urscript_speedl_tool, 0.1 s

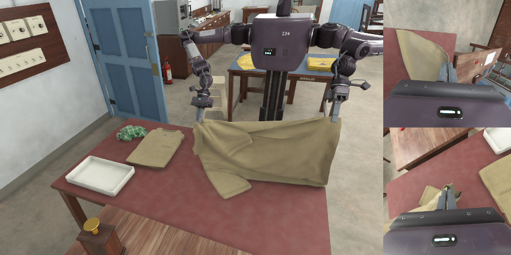R -7 623 1012, -25 77 -58, -76 22 61, 3. L 532 510 773, -22 82 -53, -31 -58 -76, 2. Base. Camera 932, -4 55 83, 100 7 0

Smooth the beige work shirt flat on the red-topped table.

speedl(in_tool([0.162, -0.055, -0.012, 0.09, 0.23, 0.01]), a=5) # right
rq_move(255) # right
speedl(in_tool([-0.003, 0.164, -0.039, -0.44, 0.04, 0.02]), a=5) # left
rq_move(251) # left
set_base([0.000, 0.000, 0.00])
